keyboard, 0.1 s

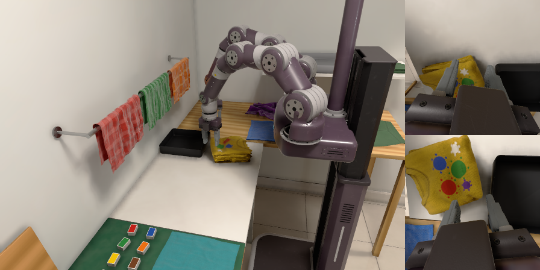R 29 656 1334, 1 93 -36, -100 2 5, 50. L 9 662 1156, 2 100 -1, -89 2 46, 50. Base. Camera 1565, -2 48 88, 100 5 0

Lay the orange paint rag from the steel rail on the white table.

R> d1 r4 w1 e1 L> r3 s2 e1
